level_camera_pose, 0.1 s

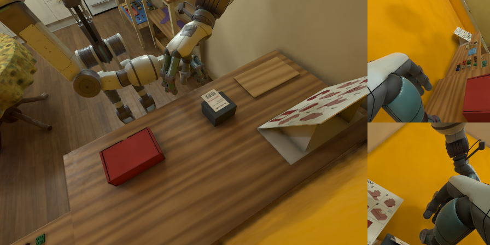R 25 556 562, 51 35 -79, 19 -94 -29, 22, tips 22 37 153, 30 79 154, 6 79 154. L -62 370 368, -21 90 -37, 46 43 78, 55, tips 21 -20 153, 30 -96 155, 6 -96 155. Base. Camera 688, -10 85 52, 99 11 0
R506639391551535421519406471022t500500500i500500500m500500500 L485592342479590463546543578055t500500500i500500500m500500500 B500500500

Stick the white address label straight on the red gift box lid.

R507647389551535421519406471022m500499501 L484593342479590463546543578055t500501500
